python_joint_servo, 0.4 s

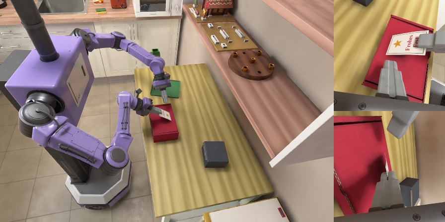R joints 62 22 85 115 -27 102 -32, 480 38 138, 81 14 -57, 56 11 82, 0. L joints 44 57 122 108 73 58 -49, 515 123 139, 25 -66 -70, -94 -35 0, 0. Torso joints 824. Base. Camera 473 -637 954, 5 64 -77, 100 -1 6
right.servo_j([1.090, 0.382, 1.477, 2.010, -0.468, 1.775, -0.565])
right.gripper.move(0.000)
left.servo_j([0.768, 0.996, 2.132, 1.889, 1.277, 1.005, -0.859])
left.gripper.move(0.000)
torso.move(0.824)
base.move(0.000, 0.000, 0.000)

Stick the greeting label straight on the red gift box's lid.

right.servo_j([1.030, 0.379, 1.432, 1.980, -0.536, 1.744, -0.514])
left.servo_j([0.803, 0.870, 2.074, 1.825, 1.191, 0.999, -0.792])
torso.move(0.823)
